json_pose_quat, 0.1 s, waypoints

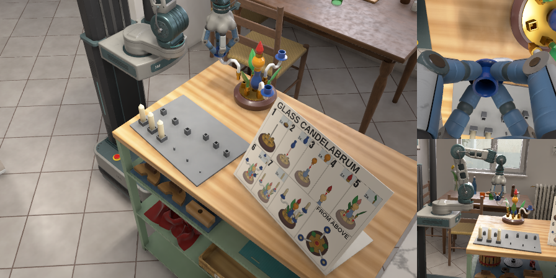R 446 66 198, -1 0 -100, 76 -65 0, 21, tips 0 -21 155, 20 0 155, 0 20 155, -21 0 156. Base. Camera 1267 -898 1042, -47 51 -72, 74 67 0
{"arm": {"position": [0.446, 0.066, 0.198], "rotation": [0.001, 0.909, 0.417, -0.004], "gripper": 0.021, "thumb": [0.000, -0.021, 0.155], "index": [0.020, 0.000, 0.155], "middle": [0.000, 0.020, 0.155], "ring": [-0.021, 0.000, 0.156]}, "base": [0.000, 0.000, 0.000]}

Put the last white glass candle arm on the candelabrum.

{"arm": {"position": [0.453, 0.076, 0.194], "rotation": [0.002, 0.885, 0.466, 0.000], "gripper": 0.006, "thumb": [0.000, 0.005, 0.140], "index": [-0.018, 0.000, 0.128], "middle": [0.000, -0.018, 0.127], "ring": [0.019, 0.000, 0.126]}}
